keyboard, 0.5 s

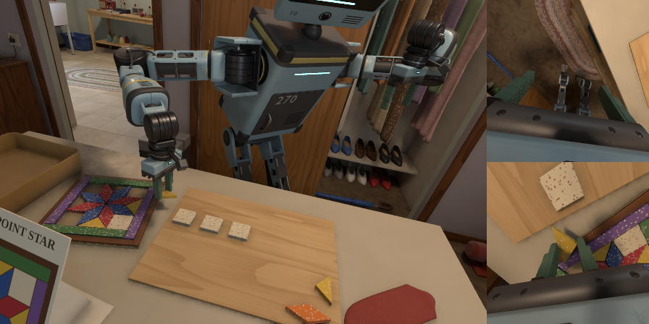R -177 517 631, -1 100 -1, -46 -1 -89, 32. L 526 250 849, 0 100 0, -85 0 -52, 110. Base. Camera 1362, 6 53 85, 99 -11 0

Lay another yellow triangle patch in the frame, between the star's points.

R> a120 f5 w40 q20 x1
